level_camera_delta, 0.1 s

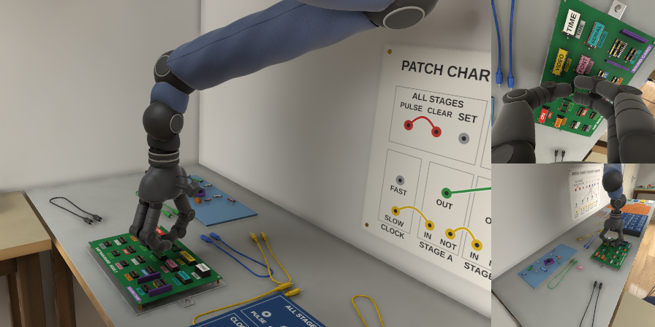R -147 455 874, 1 100 1, -61 1 -79, 1, tips 0 -13 159, 15 10 160, -15 10 160. Camera 507, 1 30 95, 100 -4 0

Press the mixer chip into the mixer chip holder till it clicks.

R491504440499517501499t500505497i500495497m500495497
